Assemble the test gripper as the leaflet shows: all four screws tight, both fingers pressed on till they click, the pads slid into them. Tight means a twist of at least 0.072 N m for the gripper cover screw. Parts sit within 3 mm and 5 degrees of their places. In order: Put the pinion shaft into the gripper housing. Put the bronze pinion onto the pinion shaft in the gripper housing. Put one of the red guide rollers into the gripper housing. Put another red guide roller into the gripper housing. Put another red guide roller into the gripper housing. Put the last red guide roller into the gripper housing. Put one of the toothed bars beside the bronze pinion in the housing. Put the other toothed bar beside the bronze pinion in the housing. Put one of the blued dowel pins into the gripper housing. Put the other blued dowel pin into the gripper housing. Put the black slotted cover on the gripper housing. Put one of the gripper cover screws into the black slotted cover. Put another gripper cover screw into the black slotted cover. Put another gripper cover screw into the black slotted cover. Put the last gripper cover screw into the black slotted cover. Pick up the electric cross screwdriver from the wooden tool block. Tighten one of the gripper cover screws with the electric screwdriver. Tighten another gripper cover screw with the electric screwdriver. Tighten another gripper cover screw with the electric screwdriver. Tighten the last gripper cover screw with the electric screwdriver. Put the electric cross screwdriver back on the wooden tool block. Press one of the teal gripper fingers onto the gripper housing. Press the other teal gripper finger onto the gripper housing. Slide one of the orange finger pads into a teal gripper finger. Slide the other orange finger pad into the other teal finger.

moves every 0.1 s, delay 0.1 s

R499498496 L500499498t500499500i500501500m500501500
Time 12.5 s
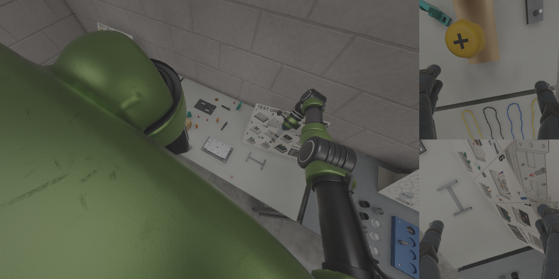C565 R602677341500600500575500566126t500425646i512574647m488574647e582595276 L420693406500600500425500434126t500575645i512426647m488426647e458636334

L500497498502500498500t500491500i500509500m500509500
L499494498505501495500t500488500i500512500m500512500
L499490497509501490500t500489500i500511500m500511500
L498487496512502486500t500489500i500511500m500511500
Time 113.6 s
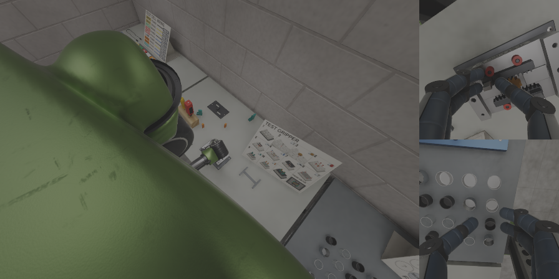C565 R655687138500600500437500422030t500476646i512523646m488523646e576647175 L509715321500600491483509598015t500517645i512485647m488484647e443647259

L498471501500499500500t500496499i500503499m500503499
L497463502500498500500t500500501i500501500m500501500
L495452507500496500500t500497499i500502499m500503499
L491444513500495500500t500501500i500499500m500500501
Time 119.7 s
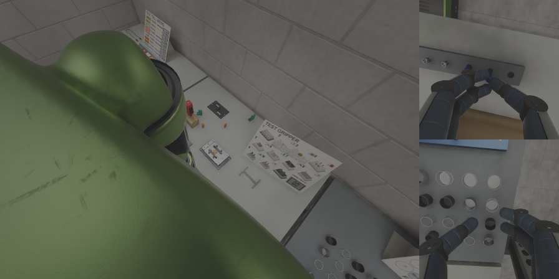C565 R655687138500600500437500422030t500476646i512523646m488523646e576647175 L438720381501600493428505569000t500508645i512491646m488497645e471654289

L538471477499495500500
L548477470500494500500
L554485467500493500500
L556491466500493500500
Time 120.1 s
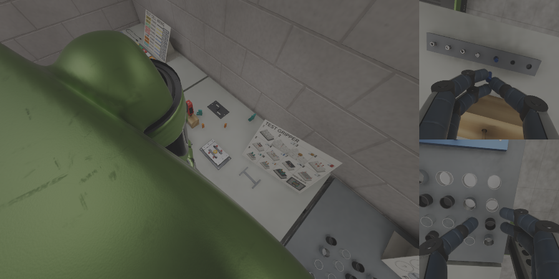C565 R655687138500600500437500422030t500476646i512523646m488523646e576647175 L452709372501600494423505564000t500508645i512491646m488497645e473655277

L556495466499493499500
L556498466499493499500
L557500466499493499500
L557502466499493499500
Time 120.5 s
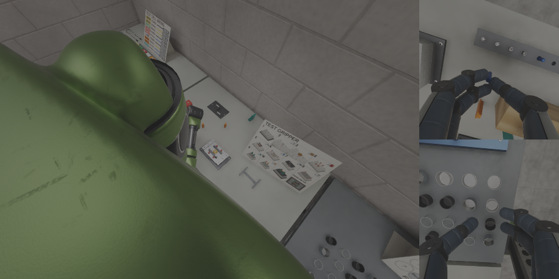C565 R655687138500600500437500422030t500476646i512523646m488523646e576647175 L470707362501600494418505558000t500508645i512491646m488497645e472654270

L556505466499493499500
L553508467499494499500
L543512474499495499500
L531514481499496499500
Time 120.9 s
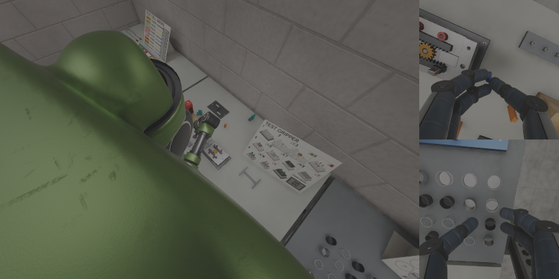C565 R655687138500600500437500422030t500476646i512523646m488523646e576647175 L490708350502600494414505551000t500508645i512491646m488497645e466653267

L517511490
L507506496
hold
hold
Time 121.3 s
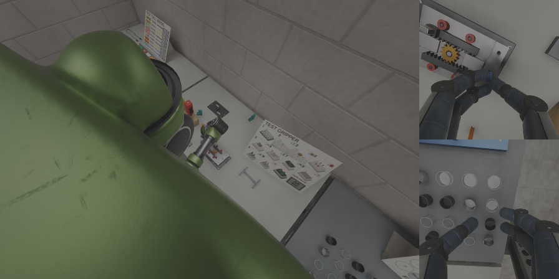C565 R655687138500600500437500422030t500476646i512523646m488523646e576647175 L499712345502600493412505548000t500508645i512491646m488497645e465653269

hold
L499501501499500499500
L499503501498500498500
L499505501
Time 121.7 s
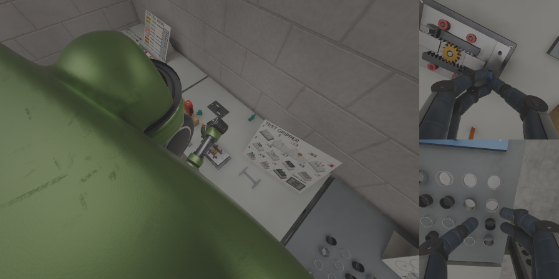C565 R655687138500600500437500422030t500476646i512523646m488523646e576647175 L499712345503600493412506548000t500508645i512491646m488497645e465654269

L499507500
L499509500
L499509500
L499507500
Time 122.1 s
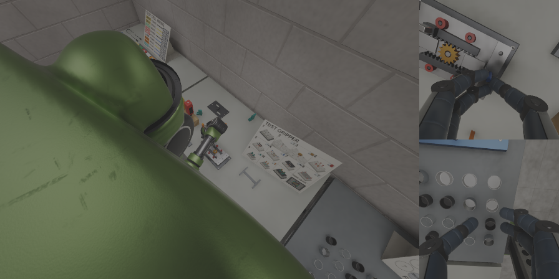C565 R655687138500600500437500422030t500476646i512523646m488523646e576647175 L499715345504600491412508547000t500508645i512491646m488497645e465654269

hold
hold
hold
Lt500498499i500505498
Lt500499500i500502500
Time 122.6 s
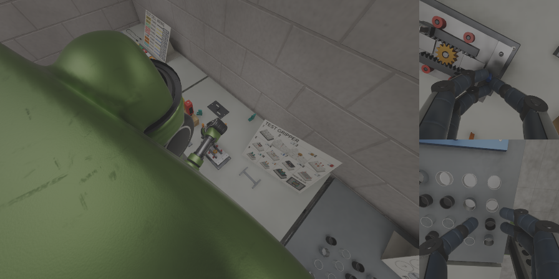C565 R655687138500600500437500422030t500476646i512523646m488523646e576647175 L499716345504600491412508547000t500508645i512491646m488497645e465654269

Lt500501500i500499500m500499500
Lt500502500i500498500m500497500
Lt500504500i500497500m500496500
Lt500505500i500496500m500495500
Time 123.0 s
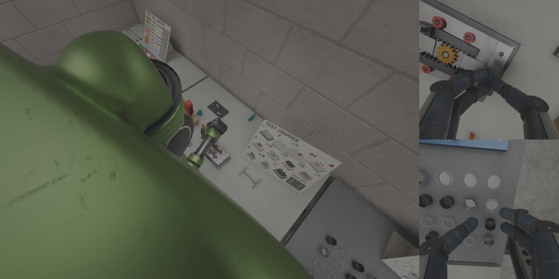C565 R655687138500600500437500422030t500476646i512523646m488523646e576647175 L499716345504600491412508547001t500510645i512489647m488495645e465654269

Lt500506501i500496500m500492501
Lt500506501i500498500m500493501
Lt500502501m500494501
hold
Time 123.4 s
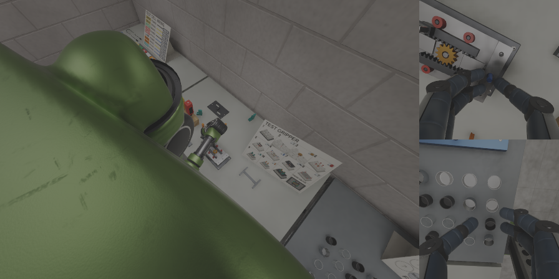C565 R655687138500600500437500422030t500476646i512523646m488523646e576647175 L499716345504600491412508547013t500516646i512485647m488488646e465654269

Lt500499500
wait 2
L498492500
L497485501
L491481504
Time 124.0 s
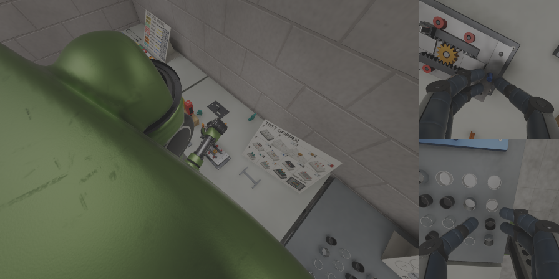C565 R655687138500600500437500422030t500476646i512523646m488523646e576647175 L499713345504600492412508547013t500515646i512485647m488486647e465654269

L482483509
L468489516
L456495523501500500500
L448500527
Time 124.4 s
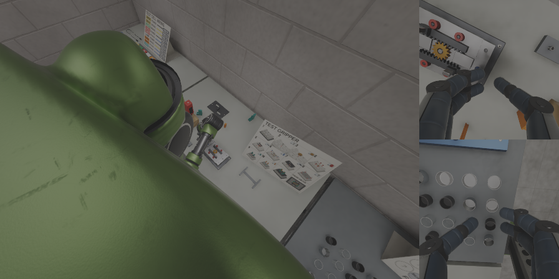C565 R655687138500600500437500422030t500476646i512523646m488523646e576647175 L490709350505600491412508547013t500515646i512485647m488486647e467654268

L444504529
L443507529
L443508529
L444509530
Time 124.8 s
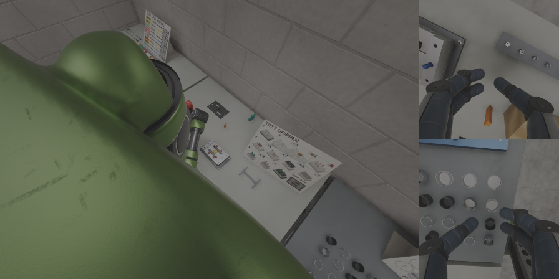C565 R655687138500600500437500422030t500476646i512523646m488523646e576647175 L470711360505600492412509547013t500515646i512485647m488486647e472654271

L444511529502500502500
L444513529
L447515527
L457517522501501501500
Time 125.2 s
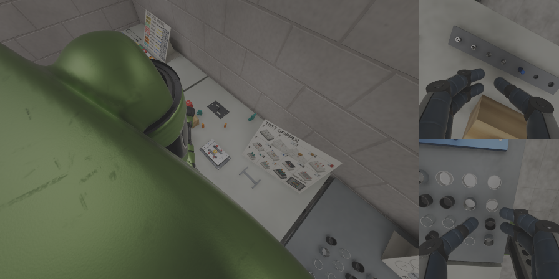C565 R655687138500600500437500422030t500476646i512523646m488523646e576647175 L451715370504600493412507547013t500515646i512485647m488486647e473655280

L469518516
L483514508
hold
hold
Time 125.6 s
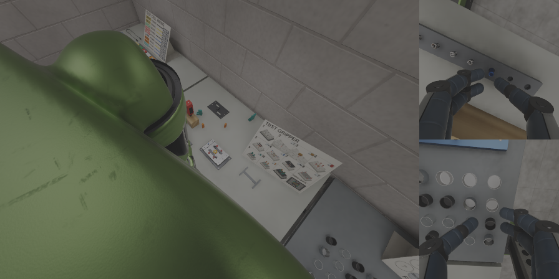C565 R655687138500600500437500422030t500476646i512523646m488523646e577647175 L444720374504600493413507548013t500515646i512485647m488486647e473655285

hold
hold
L499504501
L499509501
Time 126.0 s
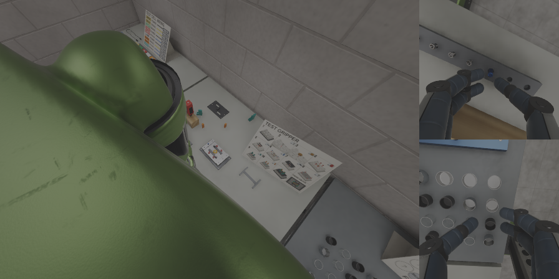C565 R655687138500600500437500422030t500476646i512523646m488523646e576647175 L443720375503600494413506548013t500515646i512485647m488486647e472655285

L499512500
L499511500
L498507500
hold
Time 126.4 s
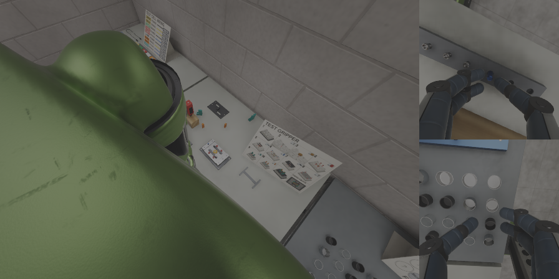C565 R655687138500600500437500422030t500476646i512523646m488523646e576647175 L443724375503600493413506548013t500515646i512485647m488486647e472655286

hold
L499500500
Lt500495500i500506500m500505500
hold
Lt500495500i500506500m500505500
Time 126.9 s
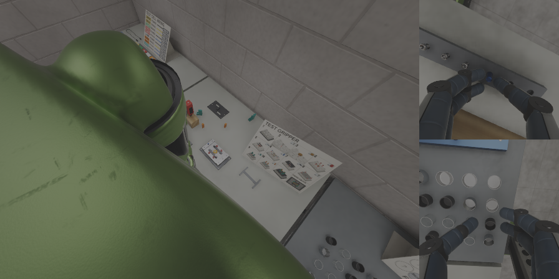C565 R655687138500600500437500422030t500476646i512523646m488523646e576647175 L443724375503600494413506548009t500513646i512488647m488488647e472655286

Lt500494500i500506500m500505500
Lt500494500i500506500m500505500
Lt500499499i500502499m500501500
Lt500497498i500505497m500502499
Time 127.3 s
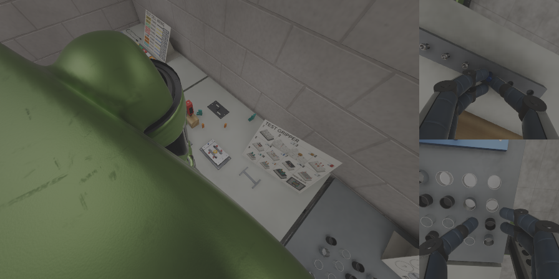C565 R655687138500600500437500422030t500476646i512523646m488523646e576647175 L443724375503600494413506548000t500509647i512491648m488493647e472655286

Lt500495497i500507496m500502498
Li500506497
Lt500494498i500507498m500502499
hold
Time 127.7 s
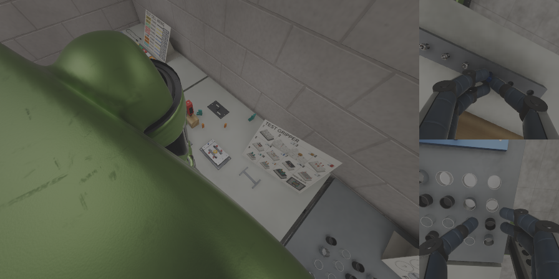C565 R655687138500600500437500422030t500476646i512523646m488523646e576647175 L443724375503600494413506548000t500508645i512491647m488495645e472655286

hold
L499496500
L499491500
L501485499
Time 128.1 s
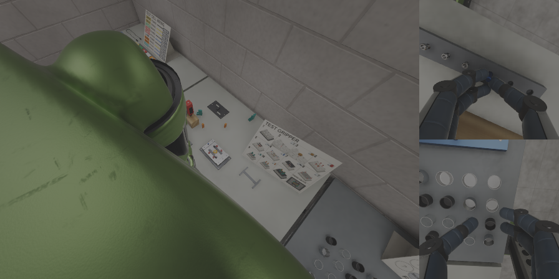C565 R655687138500600500437500422030t500476646i512523646m488523646e576647175 L443724375503600494413506548000t500508645i512491648m488496645e472655286

L504481498500501500500
L516477494500503500500
L530474489500505500500
L543475484500507500500
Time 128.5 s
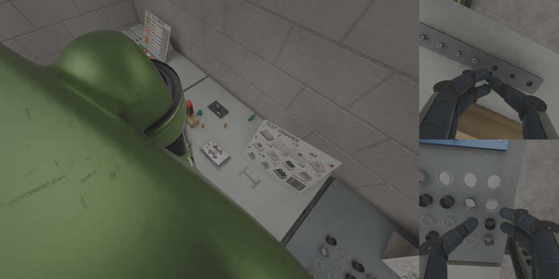C565 R655687138500600500437500422030t500476646i512523646m488523646e577647175 L447717373503600494414506550000t500508645i512491648m488496645e473655284

L550478480500508500500
L554483476500509499500
L555487473499509499500t500496498i500508496
L555490471499510499500
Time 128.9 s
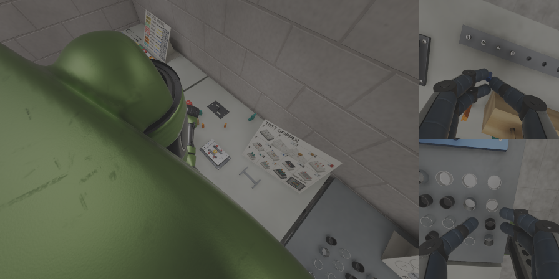C565 R655687138500600500437500422030t500476646i512523646m488523646e576647175 L467709365502600494420505560000t500508645i512491648m488496645e472654272

L554491469499510499500
L553492467500509499500
L552493465500509498500
L550494463499509498500
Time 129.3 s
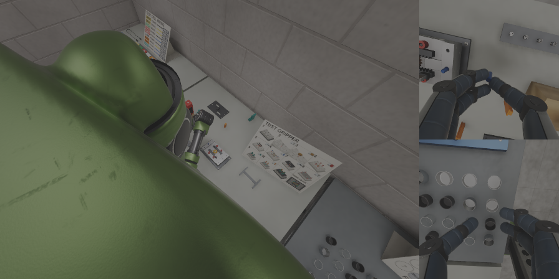C565 R655687138500600500437500422030t500476646i512523646m488523646e576647175 L484706355501600494426505568000t500508645i512491647m488496645e469653266

L549495461499510499500
L548497460499510499500
L547499458499509499500
L545501456499509499500
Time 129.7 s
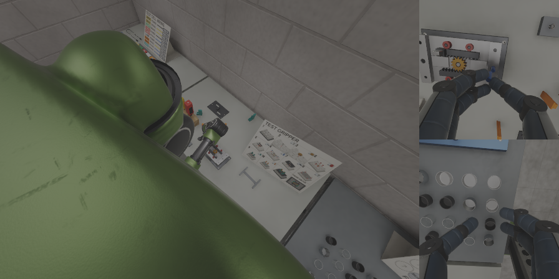C565 R655687138500600500437500422030t500476646i512523646m488523646e576647175 L502704341500600494435505576000t500508645i512491647m488496645e461652264

L544503455499509499500
L540507455499509499500
L535512458499508499500
L526518468499507499500
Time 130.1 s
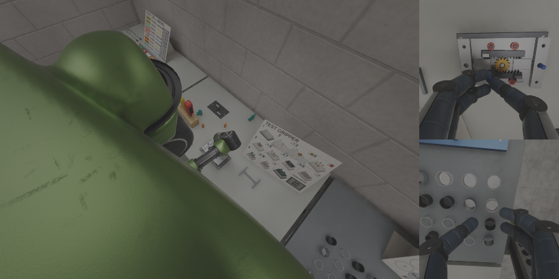C565 R655687138500600500437500422030t500476646i512523646m488523646e576647175 L519706324499600494445505583000t500508645i512491647m488496645e454652270

L516521479
L507516489
L502508496499501499500
L500502499
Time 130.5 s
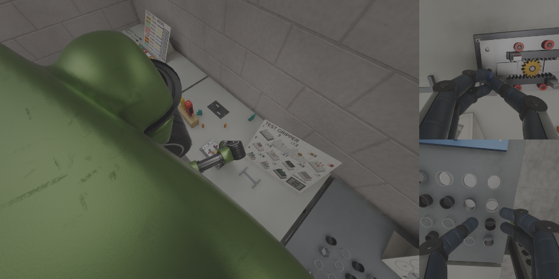C565 R655687138500600500437500422030t500476646i512523646m488523646e576647175 L523711318499600493448505585000t500508645i512491647m488496645e453652273

hold
hold
L499500501498500499500
L499501501497500500500
L499502501497500500500
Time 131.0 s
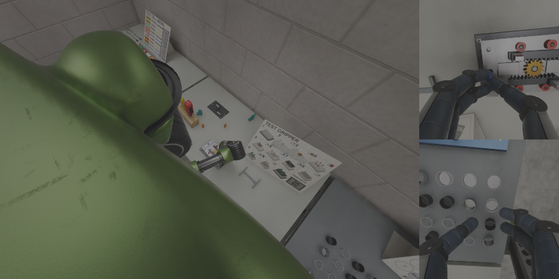C565 R655687138500600500437500422030t500476646i512523646m488523646e576647175 L523712318500600492448506585000t500508645i512491647m488496645e453652272

L498504501497500500500
L498505501
L498506500
L499507500
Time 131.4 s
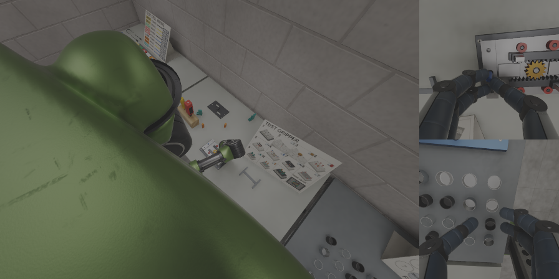C565 R655687138500600500437500422030t500476646i512523646m488523646e576647175 L523713318500599489448510585000t500508645i512491647m488496645e454652272

L499508500
L499506500
hold
hold
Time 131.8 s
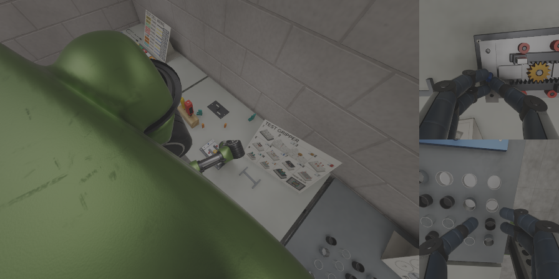C565 R655687138500600500437500422030t500476646i512523646m488523646e576647175 L523716318500599489448510585000t500508645i512491647m488496645e455652272

hold
Lt500498500i500504499
Lt500499500i500501500
Lt500502500i500498500m500498500
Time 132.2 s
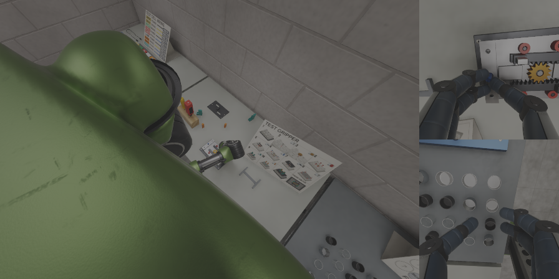C565 R655687138500600500437500422030t500476646i512523646m488523646e576647175 L523715318500599489448510585000t500508645i512491647m488496645e455652272

Lt500503499i500497499m500497500
Lt500505500i500497499m500495500
Lt500506500i500495499m500493500
Lt500507501i500497500m500493501
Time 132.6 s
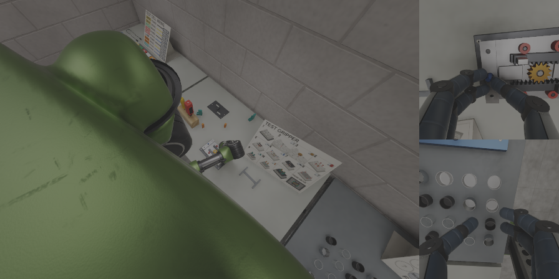C565 R655687138500600500437500422030t500476646i512523646m488523646e576647175 L523716318500599489448510585004t500511645i512488647m488493645e454652272

Lt500506501
Lm500497501
Lt500500501m500498501
Lt500499500
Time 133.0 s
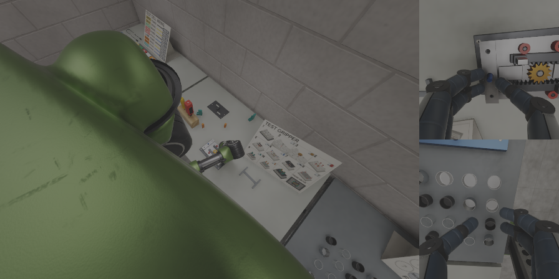C565 R655687138500600500437500422030t500476646i512523646m488523646e576647175 L523716318500599489448510585013t500516646i512485647m488486646e454652272

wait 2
R498489500 L499492501t500503500i500496500m500495500
R498480500 L499484503t500505500i500495500m500494500
R499474500 L498479512501499500500t500504500m500495500
R499475501 L497479525
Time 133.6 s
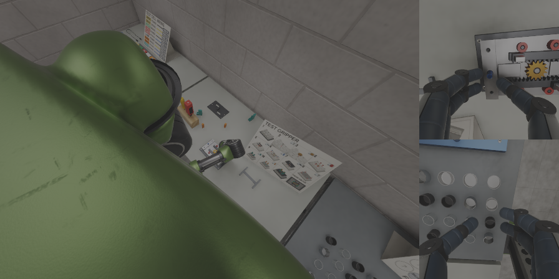C565 R655683138500600500437500422030t500476646i512523646m488523646e577646175 L523712318500599489448510585020t500519646i512482647m488482646e454652272

R499482501 L497483542502498500500
L496487556502497500500
L496490564503497500500
L496492566503497500500
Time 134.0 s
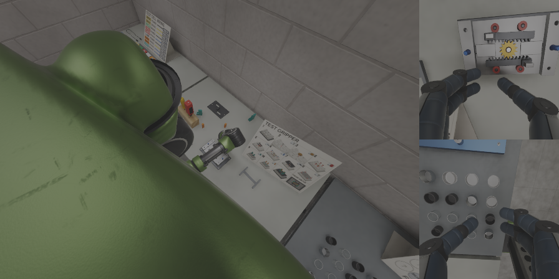C565 R655677138500600500437500422030t500476646i512523646m488523646e578646174 L522706337500600491446508584023t500520646i512480647m488481646e464654274

L496494567503497500500
L496495567503497500500
L496496567503497500500
L496497567504497501500
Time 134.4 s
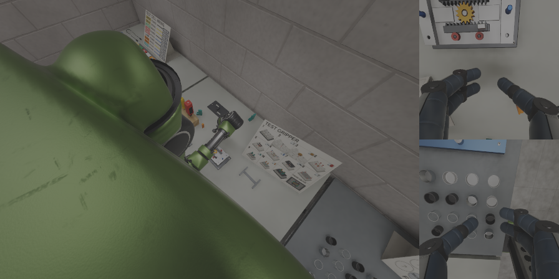C565 R655677138500600500437500422030t500476646i512523646m488523646e578646174 L522704357501600493443506582023t500520646i512480647m488480646e473655281

L496498567504497501500
L496499567504496500500
L496501566503496500500
L496504563503497500500
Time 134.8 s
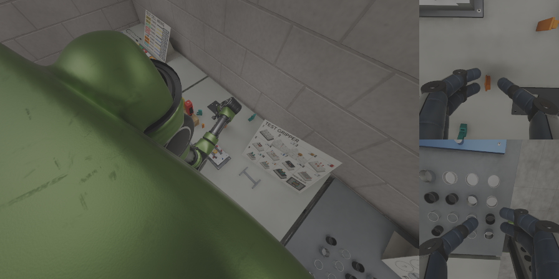C565 R655677138500600500437500422030t500476646i512523646m488523646e578646174 L520704384501600497439503579023t500520646i512480647m488480646e484652299

L497508551503498500500
L497510537503498500500
L498508520
L499504509
